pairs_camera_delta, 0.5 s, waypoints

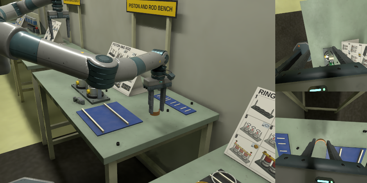R 91 88 1158, -1 92 39, -88 17 -44, 50. L -516 -370 1605, -1 93 38, 81 -21 54, 100. Base. Camera 604, 1 -92 -38

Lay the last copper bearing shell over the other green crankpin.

R: position x=-1 y=-1 z=+0 rotation rx=+0.0 ry=+0.0 rz=-0.1 grip=-10 | L: position x=-2 y=+0 z=+0 | base forward=-35 left=+75 turn_left=+0.0
